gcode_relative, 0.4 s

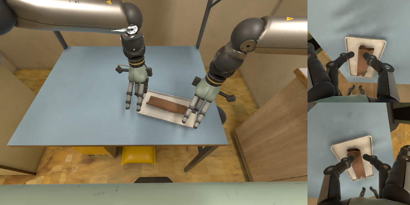R 443 -178 87, -6 19 -98, -89 43 14, 20, tips 0 -20 145, 23 100 131, 0 18 147, -23 102 129. L 515 41 89, -17 -10 -98, 93 -34 -13, 21, tips 0 20 145, 23 -103 129, 0 -19 146, -23 -101 130. Base. Camera 128 -2 573, 57 0 -82, -1 -100 0

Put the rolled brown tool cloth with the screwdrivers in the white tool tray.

T1 G91 G1 X-12.6 Y21.0 Z9.0 A-3.3 B-2.1 C15.5 S46.8
T1 M100 (thumb) 0.0 -13.7 0.0
T1 M100 (middle) 0.0 13.4 0.0
T2 G91 G1 X8.5 Y63.6 Z24.4
